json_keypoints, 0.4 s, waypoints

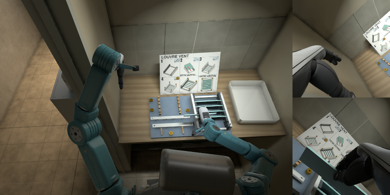R 538 -208 171, 44 -8 -89, 89 -4 45, 0, tips 15 40 124, 21 53 125, 5 54 125. L 515 207 603, 0 0 -100, -100 0 0, 96, tips 15 12 123, 21 -106 124, 4 -106 125. Base. Camera -37 119 1216, 57 -1 -82, -7 -100 -4
{"right": {"points": [485.3, -197.9, 278.1, 529.5, -207.4, 166.4, 547.3, -208.2, 175.4], "thumb": [15.2, 40.3, 124.3], "index": [21.4, 53.4, 125.5], "middle": [5.1, 54.3, 124.8]}, "left": {"points": [515.2, 207.3, 723.1, 457.2, 207.2, 603.0, 573.2, 207.1, 603.1], "thumb": [15.2, 12.0, 123.1], "index": [21.2, -105.6, 124.2], "middle": [4.1, -106.2, 125.3]}, "base": [0.0, 0.0, 0.000]}

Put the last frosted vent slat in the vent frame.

{"right": {"points": [402.1, -277.5, 256.7, 468.2, -292.7, 157.3, 483.9, -293.3, 169.7], "thumb": [20.2, 75.8, 105.1], "index": [18.7, 29.4, 112.6], "middle": [5.0, 42.4, 118.0]}, "left": {"points": [515.0, 207.1, 723.2, 457.0, 207.1, 603.1, 573.0, 207.0, 603.2]}, "base": [0.0, -0.1, 0.000]}
